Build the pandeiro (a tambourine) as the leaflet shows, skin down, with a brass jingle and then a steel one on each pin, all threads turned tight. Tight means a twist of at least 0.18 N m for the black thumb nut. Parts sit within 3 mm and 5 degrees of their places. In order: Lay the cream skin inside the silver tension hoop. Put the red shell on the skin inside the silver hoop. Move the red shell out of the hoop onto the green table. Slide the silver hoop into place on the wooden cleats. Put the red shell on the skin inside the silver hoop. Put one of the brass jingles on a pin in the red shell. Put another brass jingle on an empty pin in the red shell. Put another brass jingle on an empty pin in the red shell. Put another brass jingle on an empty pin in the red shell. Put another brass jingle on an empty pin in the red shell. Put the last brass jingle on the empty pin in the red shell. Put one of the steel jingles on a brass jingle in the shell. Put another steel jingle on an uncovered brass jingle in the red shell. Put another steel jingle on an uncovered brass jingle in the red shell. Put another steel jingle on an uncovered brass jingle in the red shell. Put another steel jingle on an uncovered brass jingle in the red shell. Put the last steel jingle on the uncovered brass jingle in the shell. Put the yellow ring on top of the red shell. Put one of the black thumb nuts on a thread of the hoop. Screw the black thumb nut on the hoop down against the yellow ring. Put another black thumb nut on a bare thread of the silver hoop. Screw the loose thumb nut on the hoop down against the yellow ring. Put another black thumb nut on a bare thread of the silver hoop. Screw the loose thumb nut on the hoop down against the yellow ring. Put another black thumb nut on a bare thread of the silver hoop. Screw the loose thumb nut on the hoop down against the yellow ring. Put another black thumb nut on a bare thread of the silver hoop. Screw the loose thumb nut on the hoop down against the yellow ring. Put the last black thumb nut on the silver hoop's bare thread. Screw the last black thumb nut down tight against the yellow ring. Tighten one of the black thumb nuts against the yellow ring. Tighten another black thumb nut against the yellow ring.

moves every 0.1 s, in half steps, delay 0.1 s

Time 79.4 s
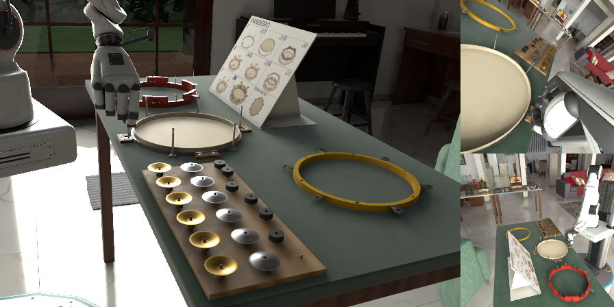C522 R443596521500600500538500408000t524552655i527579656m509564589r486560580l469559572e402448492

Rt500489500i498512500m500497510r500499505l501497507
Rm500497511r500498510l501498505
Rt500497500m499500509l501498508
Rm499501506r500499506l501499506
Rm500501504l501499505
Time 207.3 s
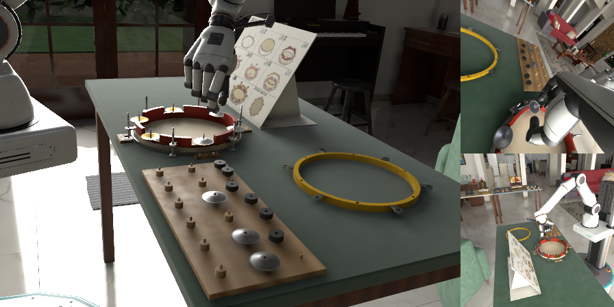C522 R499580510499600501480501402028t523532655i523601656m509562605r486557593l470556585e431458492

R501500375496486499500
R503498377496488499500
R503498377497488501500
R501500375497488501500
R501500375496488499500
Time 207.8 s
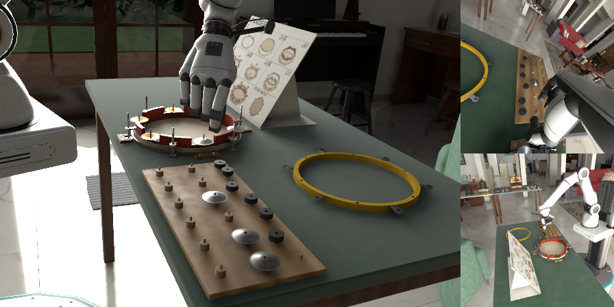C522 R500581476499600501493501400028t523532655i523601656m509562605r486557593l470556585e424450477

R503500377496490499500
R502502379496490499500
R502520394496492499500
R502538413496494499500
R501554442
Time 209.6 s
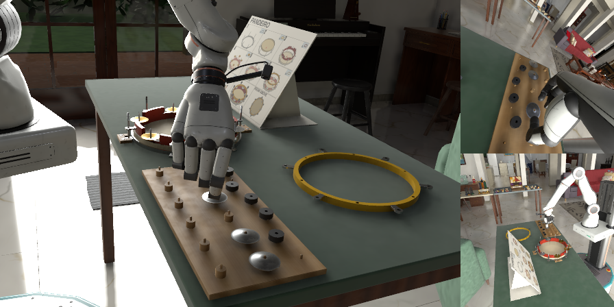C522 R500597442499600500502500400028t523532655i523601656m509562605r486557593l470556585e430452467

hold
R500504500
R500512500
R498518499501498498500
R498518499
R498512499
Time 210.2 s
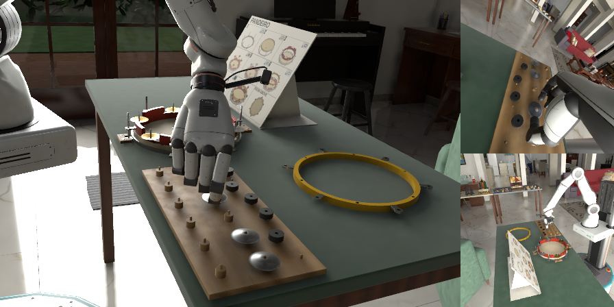C522 R500601442500600500503500400028t523532655i523601656m509562605r486557593l470556585e433453467

R498508499
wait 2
R500498500
hold
Rt501505500i500497500
Rt501507500i500495500
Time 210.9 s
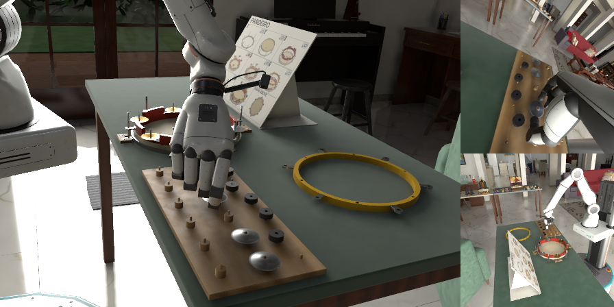C522 R500602442500600500503500400028t523532655i523601656m509562605r486557593l470556585e434454467

Ri501495500
Rt501504500i501495500
Rt500498499i500499499
Rt500500499i500497499m500500497r500500498l501500498
Ri500498499m500499495r500500496l501500496
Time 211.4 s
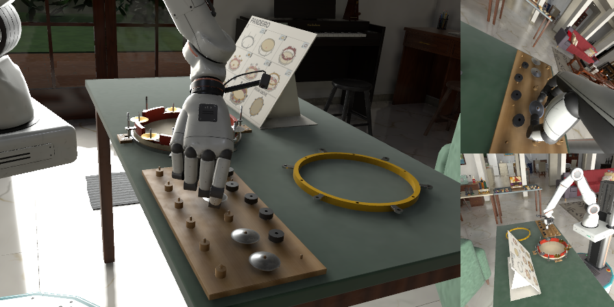C522 R500602442500600500503500400020t524537655i524597656m509562605r486557593l470556584e434454467

Rt500502499i500497499
Rt500502500m500500495r500500496l501500496
Rm500500496r499500496l500501497
Rm500500496r499501496l500501497
Rm500501497l500501497
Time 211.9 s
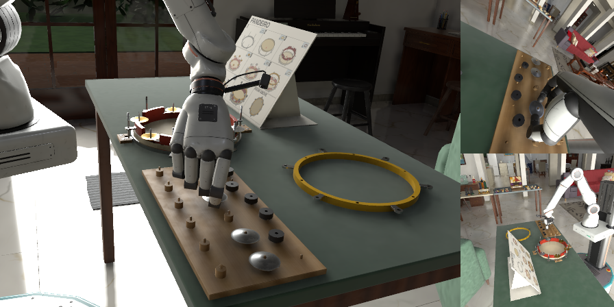C522 R500602442500600500503500400019t524538654i524596656m509561598r486557587l470556579e434454467

R500496500t500502499m500501497r500502498l500501498
R500490500
R498478499
R497464501
R496444505
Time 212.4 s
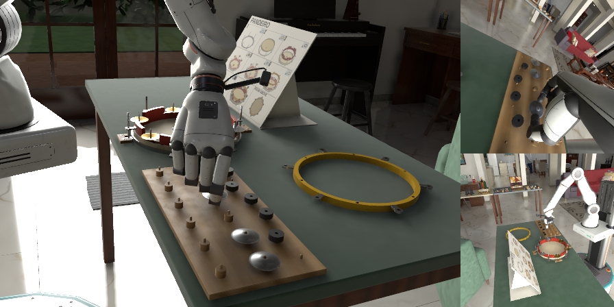C522 R500598442500600500503500400020t524538654i524596656m509562594r486559585l469558576e430452467

R495428515
R486426544500498500500
R479438575499496502500
R474462599499494502500
R470486610500492500500
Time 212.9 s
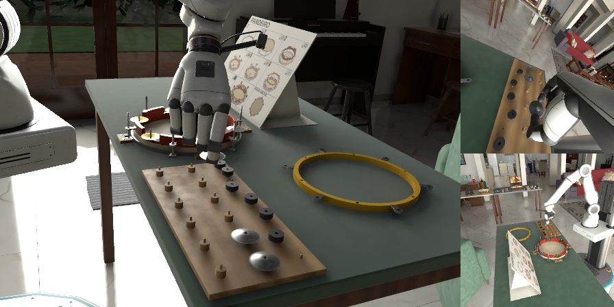C522 R497581454500600499505499400020t524538654i524596656m509562594r486559585l469558576e416446469

R466500615502492501500
R466502615501492503500
R468500616503492503500
R469500614504490501500
R467502613504490501500
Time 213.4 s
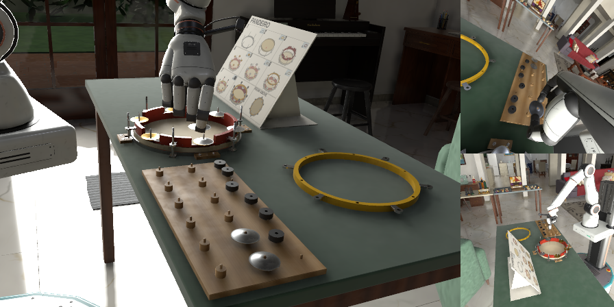C522 R488580485501600498512498401020t524538654i524596656m509562594r486559585l469558576e414447478

R466502615503490503500
R466502615503490503500
R467502611504492501500
R466500615504490501500
R468500616504490501500
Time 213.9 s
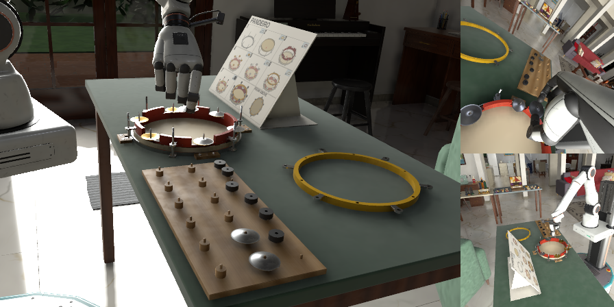C522 R480580516501600498521498402020t524538654i524596656m509562594r486559585l469558576e415451491

R468500616504492501500
R467502611503492503500
R467502613503492503500
R467502611502492501500
R471510600502494501500
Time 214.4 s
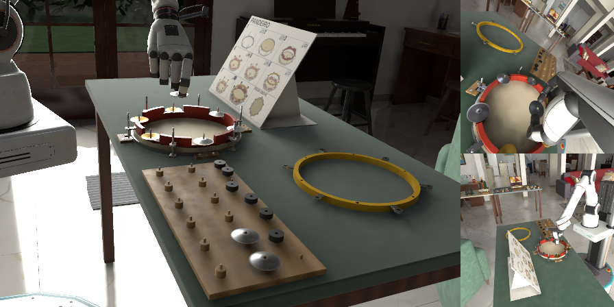C522 R471580548501600498528498404020t524538654i524596656m509562594r486559585l469558576e415458507

R475522587504496501500
R482536564504496501500
R491544537
R494542519
R498532506
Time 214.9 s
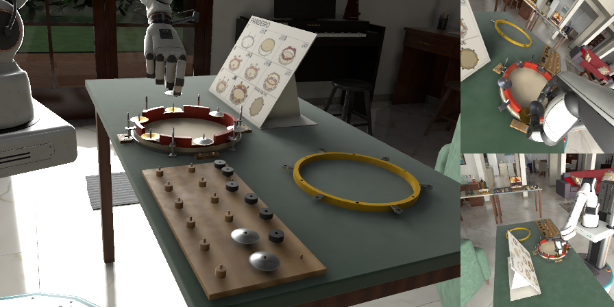C522 R466589566500600498531498405020t524538654i524596656m509562594r486559585l469558576e416468519

R500514500
R501504498
hold
hold
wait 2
R499498496
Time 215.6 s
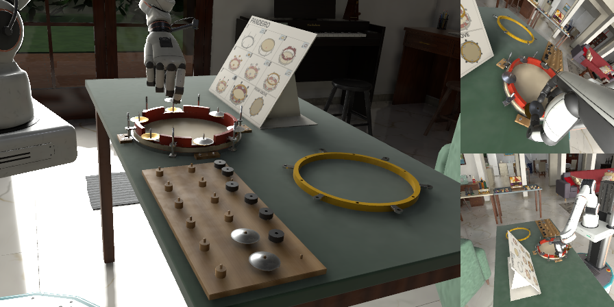C522 R466592567500600499531499405020t524538654i524596656m509562594r486559585l469558576e416468520

hold
R501498496
R501498496
hold
hold
R499500497
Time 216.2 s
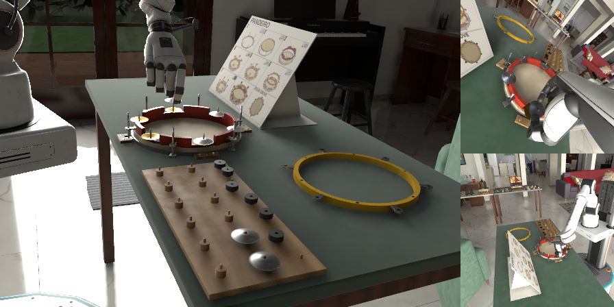C522 R466592566500600499531499405020t524538654i524596656m509562594r486559585l469558576e416468519

R499506496
R499508496
R499508496
R501508496
R501508496
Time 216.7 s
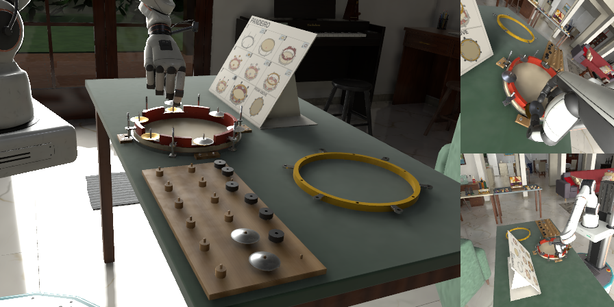C522 R466595566500600499531499405020t524538654i524596656m509562594r486559585l469558576e416469520

R501508498
R499506497
R499506497
R499508497
R499508497
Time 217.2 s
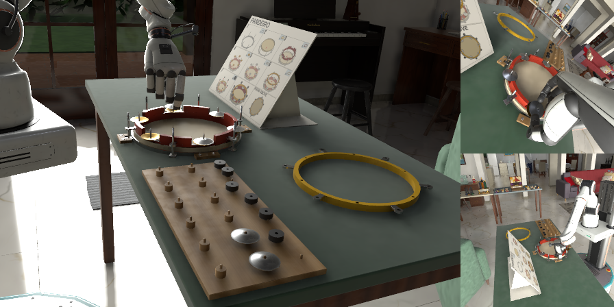C522 R466597566500600499531499405020t524538654i524596656m509562594r486559585l469558576e417470521

R501508498t501503499i500498500m500501500r500501499
hold
hold
hold
Rt500501500i500498500
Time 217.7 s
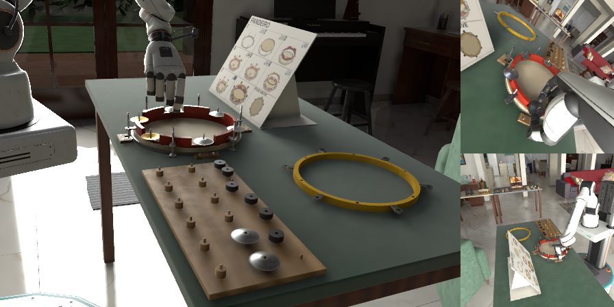C522 R466599566500600499531499405020t524538654i524596656m509563594r486560584l469558576e417471522

Rt499500500i500499500
Rt500499500i500501500
Rt500498500i500502500
Rt500497500i500503500
Rt500497500i500504500
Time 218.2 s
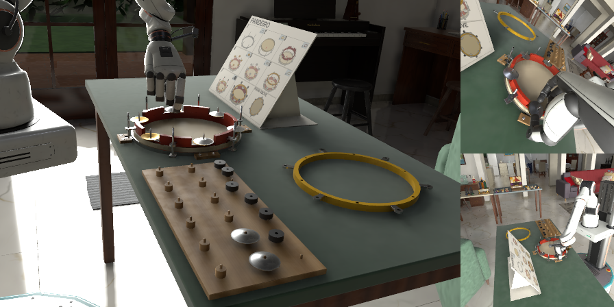C522 R466599566500600499531499405023t524536654i524597657m509563594r486560584l469558576e417471522

Rt500496500m500500501r500500501
Rt500497500m500499505r500499503l500498503
Rm500499507r499501504l501498506
Rm500499508r499501505
Rm500500506r500500503l501500505
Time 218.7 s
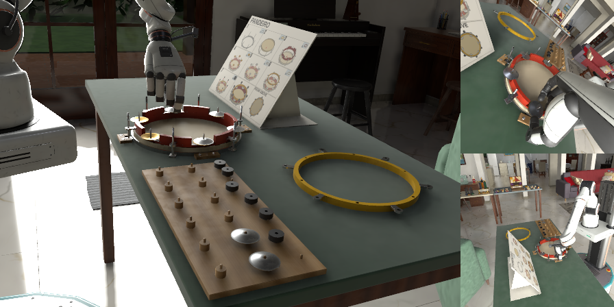C522 R466598566500600499531499405027t524532654i524600657m509562601r485560588l470556581e417471522

Rm500500504r500500503
Rr500499502l500500502
R499496497r500499502
R499488497
R499472496r500499501
R503452490r500499501
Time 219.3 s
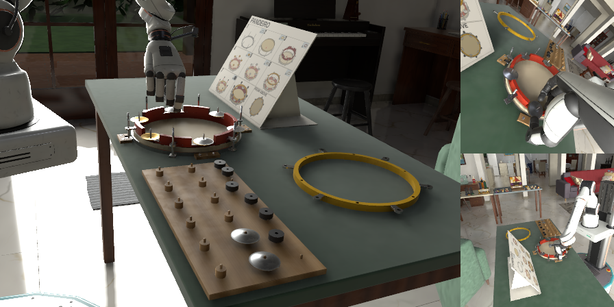C522 R466597566500600499531499405028t524532654i524600657m509562605r486559592l469556584e416469520

R507432479500502500500r500499501
R514430456500504500500r500499501
R524446422500506500500
R531466394500508500500
R534484383500510500500
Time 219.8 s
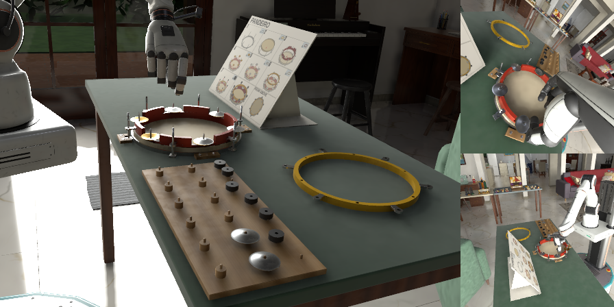C522 R470581553500600500528500404028t524532654i524600657m509562605r486557593l469556584e415458506

R535496381498510499500
R535500379498512499500
R535500381498512499500
R536500377496514499500
R537498380496514499500
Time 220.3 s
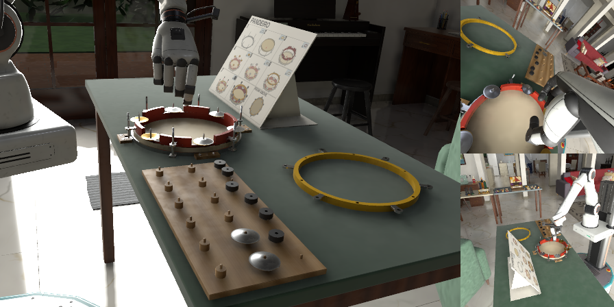C522 R480580521500600501518501402028t524532654i524600657m509562605r486557593l469556584e416451490

R537498382496514499500
R535500379496516499500
R535500381498516499500
R538500378498514499500
R535500381496514499500
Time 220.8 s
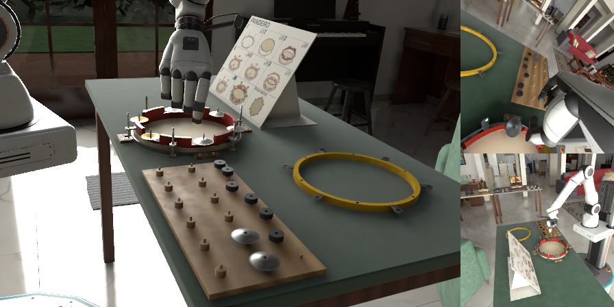C522 R490580488499600501504501400028t524532654i524600657m509562605r486557593l469556584e417448478

R535498381496516499500
R537498382496514499500
R536500383496514499500
R537500382496514499500
R537500382497512497500
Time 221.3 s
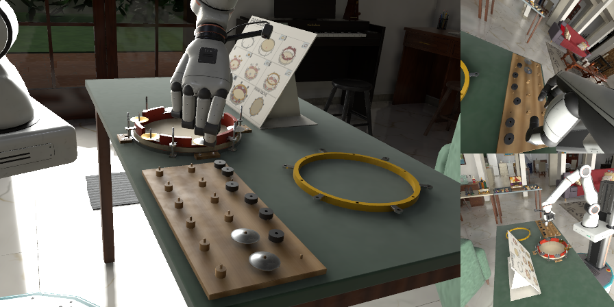C522 R499580456499600502491501400028t524532654i524600657m509562605r486557593l469556584e422448469

R537500382497512497500
R537500382496512499500
R537500380496510499500
R534512389496508499500
R527530406496508499500
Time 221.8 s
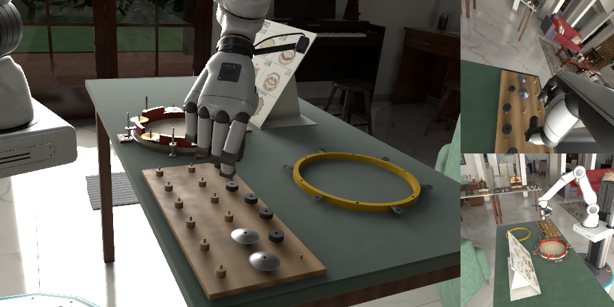C522 R509581423499600502481502402028t524532654i524601657m509562605r486557593l469556584e431452459

R522546429
R514556456
R507556479
R502546492
R500530500
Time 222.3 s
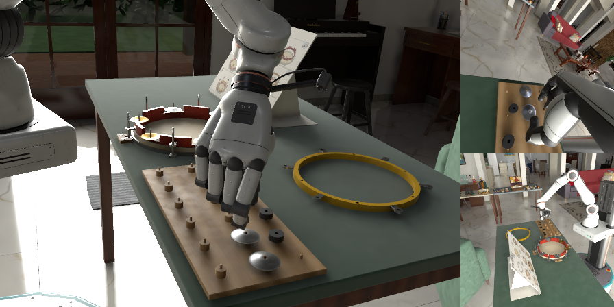C522 R513594409499600501478501402028t524532654i524600657m509562605r486557593l469556584e442459454

hold
R499502502
hold
R500498500500502500500
R498498499
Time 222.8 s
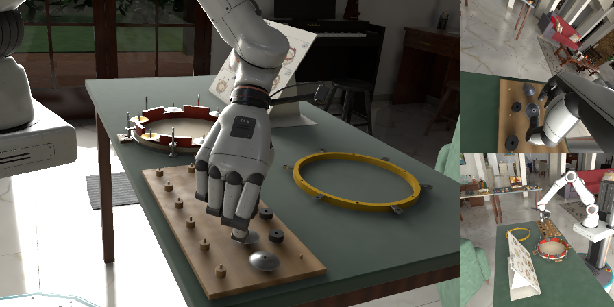C522 R514597409499600500478500403028t524532654i524600657m509562605r486557593l469556584e443460454

hold
hold
R499498502
R499498504
hold
hold
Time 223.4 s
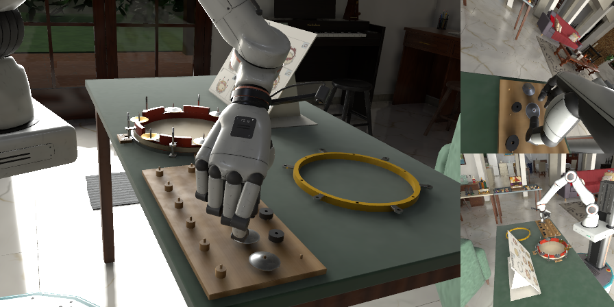C522 R513597410499600500477500403028t524532654i524600657m509562605r486557593l469556584e443460454

hold
R497506501
R497512501
R497518501498498499500
R499518502
R497516501
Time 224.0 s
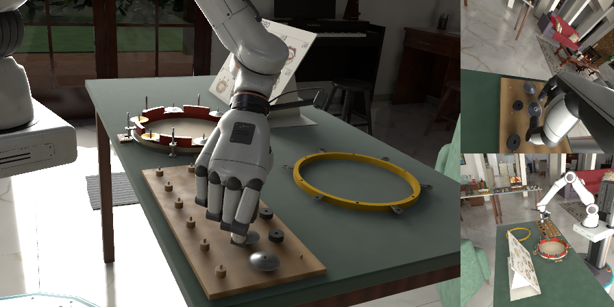C522 R513601410499600500478499402028t524532654i524600657m509562605r486557593l469556584e445461454

R498510499
hold
hold
hold
Rt500507500i500495500
hold
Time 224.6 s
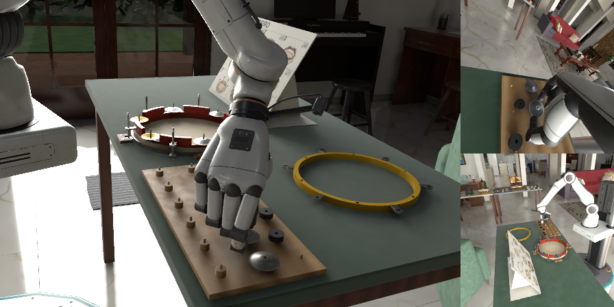C522 R513602410500600500478499402026t524533654i524600657m509562605r486557593l469556584e446462454

Ri500495500
Rt500499500i500499499
Rt500500499i501497498m500500497r500500497l501500498
Rm500500495r500500496l501501496
Rt500502499i500497499r500500496
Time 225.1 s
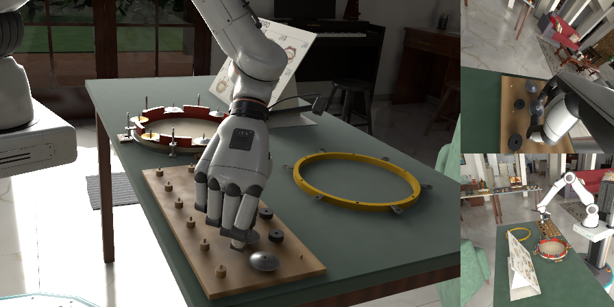C522 R513602410500600500478499402021t524537654i524596656m509562602r486557591l470556582e446462454

Rt500502500m500500495r500500496l501501496
Rm500500496r500500496l500501497
Rm500500496r500501496l500501497
Rm500501497l500501497
R499498502r500502498
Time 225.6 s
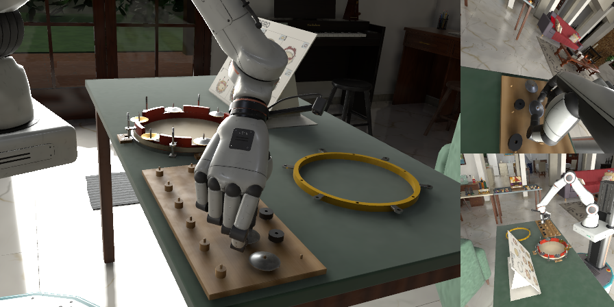C522 R513602410500600500478499402021t524537654i524596656m509562596r486558585l469558577e446462454

R499494502m500501498
R499484502
R498468499
R497450503
R493432510
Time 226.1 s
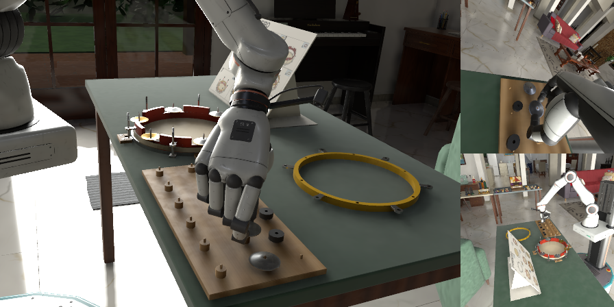C522 R513595410500600499478499402021t523537654i524596656m509563594r486559584l470558576e442459455

R484422533
R466430563
R452454586
R445478602
R443496610
